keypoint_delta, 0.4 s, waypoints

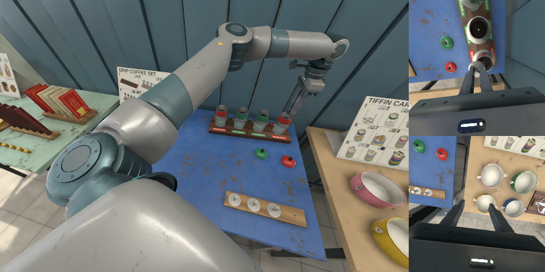R 601 280 126, 0 100 0, 98 0 -22, 71. L 411 406 507, 0 100 -1, 24 1 97, 15. Base. Head 44 49. Camera 596, 0 75 66, 100 0 0

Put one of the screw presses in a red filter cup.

R500500500 L506505526494500489505501516 B500500500
